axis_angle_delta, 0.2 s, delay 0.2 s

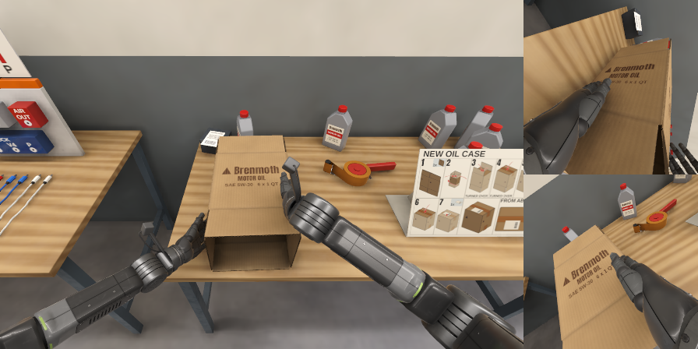R 491 -3 995, 36 74 -56, 75 -59 -30, 30, tips 56 104 74, 27 144 97, 4 154 102, -21 150 90, -29 123 83. L 488 126 866, 35 -93 8, -76 -23 61, 31, tips 56 -104 74, 27 -144 97, 7 -157 98, -15 -150 91, -37 -127 81. Base. Head 0 43. Camera 67 6 1483, 73 0 -69, 0 -100 0

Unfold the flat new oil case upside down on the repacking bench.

right position: 1.0 -2.4 0.6; rotation: 0.90 0.43 -0.03 7.0; gripper: 2.6; index: 0.0 0.0 0.0; middle: -0.1 -0.6 0.6; ring: 0.5 -1.7 1.9; little: -1.4 0.0 0.1
left position: 0.7 -1.3 -0.5; rotation: 1.00 0.09 -0.02 7.0; gripper: 2.9; thumb: 0.0 0.0 0.0; index: 0.0 0.0 0.0; middle: -0.4 0.4 0.6; ring: -0.6 2.3 2.2; little: -0.4 0.7 0.7
base: 0.0 -0.1 -0.2
head: -0.2 0.0
